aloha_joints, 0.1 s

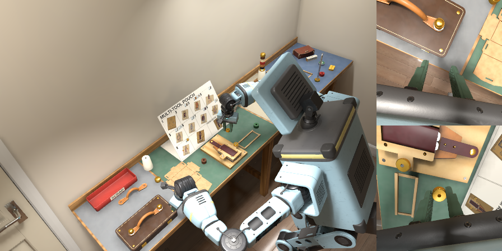R joints 117 25 -91 83 -91 88 -46, 573 -120 903, 1 0 -100, 97 24 1, 25. L joints 99 76 -67 104 -103 77 28, 531 453 931, 35 1 -94, 0 -100 0, 41. Torso joints 393. Base. Camera -91 1047 2213, 46 -57 -68, -83 -55 -11
[1.720, 1.320, -1.168, 1.822, -1.804, 1.350, 0.497, 0.37, 2.044, 0.430, -1.591, 1.440, -1.593, 1.538, -0.805, 0.23, 0.393, 0.000, 0.000, 0.000]

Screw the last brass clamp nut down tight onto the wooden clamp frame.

[1.720, 1.321, -1.167, 1.822, -1.804, 1.349, 0.497, 0.37, 2.042, 0.373, -1.583, 1.433, -1.591, 1.543, -1.166, 0.18, 0.393, 0.000, 0.000, 0.000]
